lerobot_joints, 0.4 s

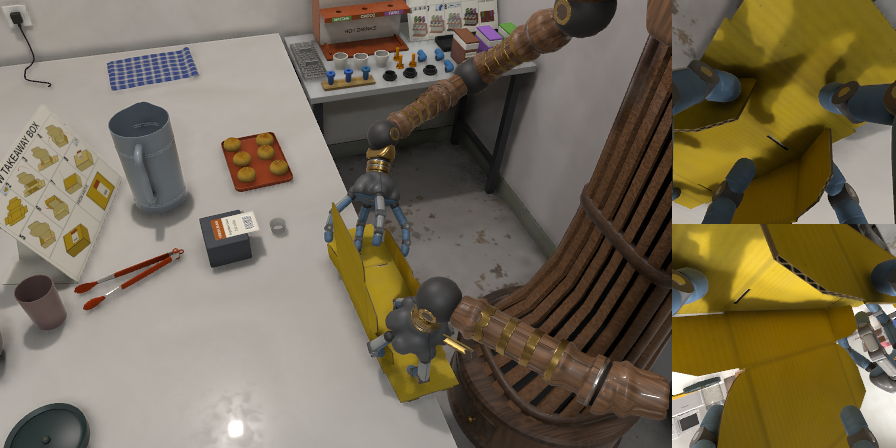R joints 84 46 -109 115 73 -48 -57, 607 -119 838, 36 72 -59, -4 64 76, 166, tips 0 -90 180, 99 1 179, 0 96 179, -95 0 179. L joints 60 61 -103 108 69 -72 -39, 601 162 792, 3 -31 -95, -1 95 -32, 83, tips 0 51 178, 61 1 178, 0 -51 178, -55 1 178. Torso joints 347. Base. Camera 919 797 1836, -18 -70 -69, -97 25 0
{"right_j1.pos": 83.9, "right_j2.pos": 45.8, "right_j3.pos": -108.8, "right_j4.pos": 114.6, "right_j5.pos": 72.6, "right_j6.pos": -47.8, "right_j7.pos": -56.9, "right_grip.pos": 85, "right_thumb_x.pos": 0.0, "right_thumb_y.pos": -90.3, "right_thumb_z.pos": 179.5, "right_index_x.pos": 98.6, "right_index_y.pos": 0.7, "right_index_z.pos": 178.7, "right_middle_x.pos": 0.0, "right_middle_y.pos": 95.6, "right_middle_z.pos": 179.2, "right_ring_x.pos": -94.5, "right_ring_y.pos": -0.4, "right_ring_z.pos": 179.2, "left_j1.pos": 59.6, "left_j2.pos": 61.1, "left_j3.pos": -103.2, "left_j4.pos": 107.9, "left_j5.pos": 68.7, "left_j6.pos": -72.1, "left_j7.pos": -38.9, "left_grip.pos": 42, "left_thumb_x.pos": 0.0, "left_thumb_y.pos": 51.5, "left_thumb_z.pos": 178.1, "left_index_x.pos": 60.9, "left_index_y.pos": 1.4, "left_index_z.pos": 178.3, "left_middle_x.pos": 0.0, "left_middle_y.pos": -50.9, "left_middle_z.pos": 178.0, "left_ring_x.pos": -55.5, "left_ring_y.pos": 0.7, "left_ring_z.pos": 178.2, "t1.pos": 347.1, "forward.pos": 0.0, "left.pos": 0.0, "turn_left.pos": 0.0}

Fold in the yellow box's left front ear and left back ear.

{"right_j1.pos": 84.2, "right_j2.pos": 45.5, "right_j3.pos": -109.1, "right_j4.pos": 114.4, "right_j5.pos": 72.6, "right_j6.pos": -47.5, "right_j7.pos": -57.1, "right_grip.pos": 88, "right_thumb_x.pos": 0.0, "right_thumb_y.pos": -96.4, "right_thumb_z.pos": 178.7, "right_index_x.pos": 97.5, "right_index_y.pos": -0.2, "right_index_z.pos": 179.0, "right_middle_x.pos": 0.0, "right_middle_y.pos": 95.5, "right_middle_z.pos": 179.3, "right_ring_x.pos": -94.5, "right_ring_y.pos": -0.1, "right_ring_z.pos": 179.3, "left_j1.pos": 59.4, "left_j2.pos": 61.0, "left_j3.pos": -103.2, "left_j4.pos": 108.2, "left_j5.pos": 68.0, "left_j6.pos": -71.9, "left_j7.pos": -38.4, "left_grip.pos": 18, "left_thumb_x.pos": 0.0, "left_thumb_y.pos": 33.8, "left_thumb_z.pos": 172.3, "left_index_x.pos": 32.9, "left_index_y.pos": 0.1, "left_index_z.pos": 170.8, "left_middle_x.pos": 0.0, "left_middle_y.pos": -25.9, "left_middle_z.pos": 169.5, "left_ring_x.pos": -27.8, "left_ring_y.pos": -0.2, "left_ring_z.pos": 169.7, "t1.pos": 346.9, "forward.pos": -0.1, "left.pos": 0.0, "turn_left.pos": 0.0}
